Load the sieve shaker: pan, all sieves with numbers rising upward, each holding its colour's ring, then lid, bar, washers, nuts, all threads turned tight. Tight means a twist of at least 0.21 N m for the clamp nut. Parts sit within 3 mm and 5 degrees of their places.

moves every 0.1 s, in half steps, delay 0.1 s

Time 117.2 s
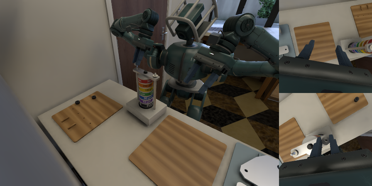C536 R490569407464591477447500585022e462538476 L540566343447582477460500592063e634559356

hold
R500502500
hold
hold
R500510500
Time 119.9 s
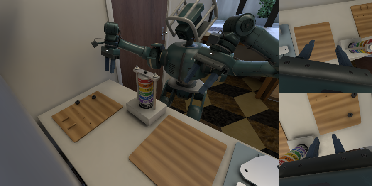C536 R449584416482596481427500568038e448561493 L540566343447582477460499592063e634559356

R411550533508484495500e494536528
R408552534508482495500e494532521
R408556534510482495500
R418562531511482493500
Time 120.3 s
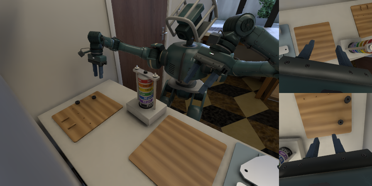C536 R429595423490598485419500558038e447569500 L540565343447582477460500592063e633559356

R425572527511482493500
R438586523510480495500
R454596521510480495500
R474602514512482496500
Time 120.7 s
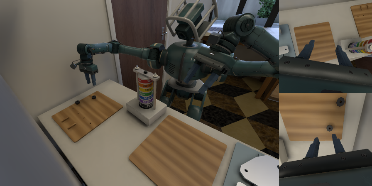C536 R414612428496600493411500546038e445574500 L540566343447582477460500592063e634559356

R486598508510484495500
R497578503508488497500
R499552502504492500500
R502524501502496501500
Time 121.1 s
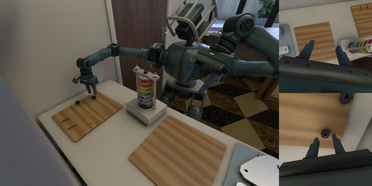C536 R411631430500600500407500537038e444579498 L540566343447582477460500592063e634559356

hold
hold
hold
R499512497e501494498
R500524496
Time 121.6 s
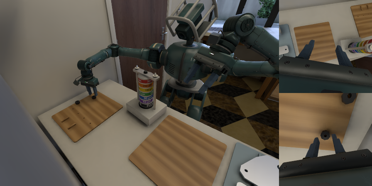C536 R412633430500600500407500536038e444580498 L540566343447582477460500592063e634559356

R499528497
R500528500
R500518500
hold
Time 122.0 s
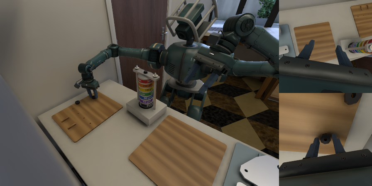C536 R411639429500600500407500536038e444580498 L540566343447582477460500592063e634559356

hold
R502500501500502500478
hold
hold
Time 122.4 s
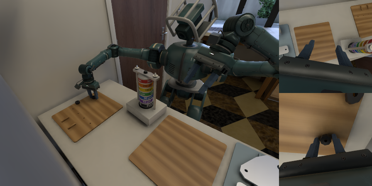C536 R412639429500600500407500536034e444580498 L540566343447582477460500592063e634559356

hold
hold
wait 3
R500484500500498500500
R500462500500492500500
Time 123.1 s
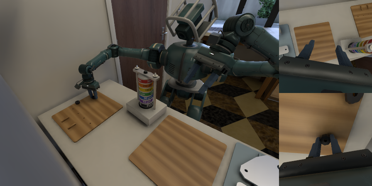C536 R412639429500600500407500536027e444580498 L540566343447582477460500592063e634559356

R498434499500466500500
R501410498500436500500
R508402495500420500500
R518404492500414500500
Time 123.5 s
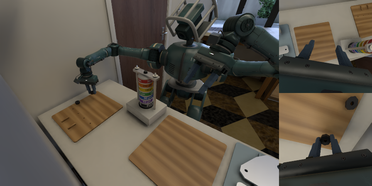C536 R411626429500600500401500512027e444578498 L540566343447582477460500592063e634559356

R538414484501414498500e504466484
R556424476501414498500
R571432471500414500500
R580440468500414500500
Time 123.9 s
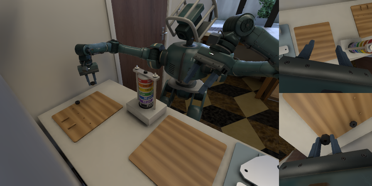C536 R419607426500600500414500450027e445571495 L540566343447582477460500592063e633559356

R584442465500414500500
R584442463500414500500
R586442466501414498500e509464465
R586442466501416498500e516452470
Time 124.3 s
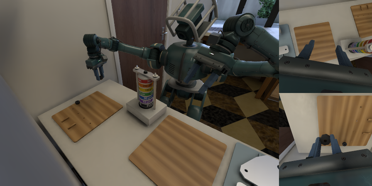C536 R437594419499600500462500408027e446566490 L540566343447582477460500592063e633559356

R584442465498416499500e523440468
R584442465498414499500e529436468
R586442466501414498500e534436466
R583442467500416500500e538440463
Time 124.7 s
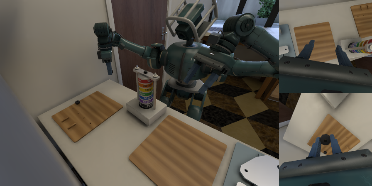C536 R456581412500600500525500403027e451554483 L540566343447582477460500592063e633559356

R583444467498416499500e538446461
R586448471498414499500e538452461
R589464478500416500500e531466465
R588482488500422500500e520482469
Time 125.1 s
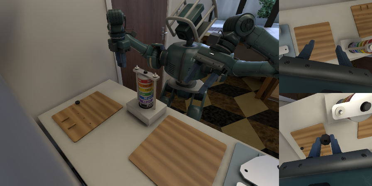C536 R474569405500600500578500437027e459542474 L540566343447582477460500592063e633559356

R570496496500440500500e510492478
R547502501501462498500e504498489
R523502502501480498500
hold
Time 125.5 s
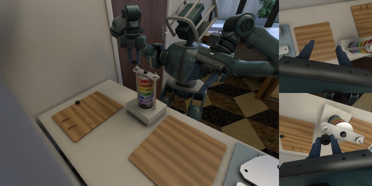C536 R489568404500600500598500478027e462539469 L540566343447582477460500592063e634559356

R500500500
hold
R500500500
R502502507
R503504514
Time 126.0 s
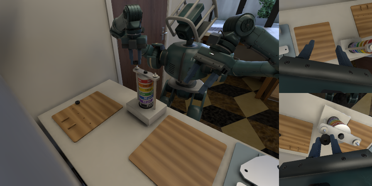C536 R490568404500600501598500481027e462539469 L540566343447582477460500592063e634559356

R502504518
R503504516
R501506509
R500510504
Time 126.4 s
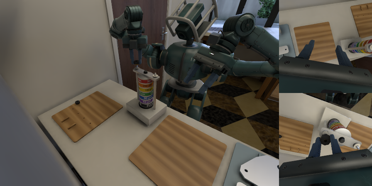C536 R491569407500600500598500481027e461540471 L540566343447582477460500592063e634559356

R499516502
R500518500
R500518500
R500512500499500502500
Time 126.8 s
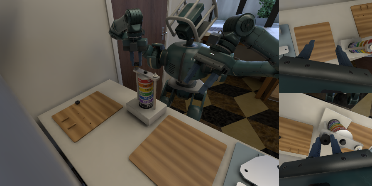C536 R491572408500600501598500481027e460541472 L540566343447582477460499592063e634559356

hold
R500506500
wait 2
R502506501500546500500e507488509
R502506501500590500500
